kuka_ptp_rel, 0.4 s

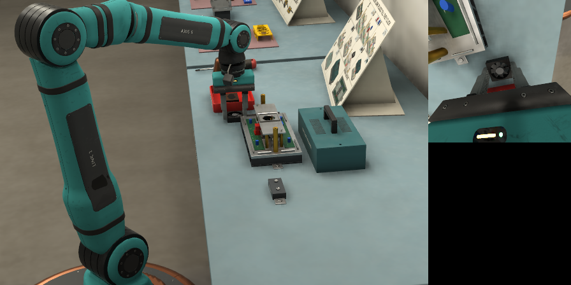R joints -20 -12 121 0 71 -49, 488 152 17, 0 0 -100, -93 36 0, 45. Base. Camera -269 -1447 782, 36 83 -43, 91 -42 -5

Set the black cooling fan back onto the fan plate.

PTP_REL {A1 -0.01, A2 -0.69, A3 -2.50, A4 -0.01, A5 3.22, A6 -0.02}
GRIP(34.7)
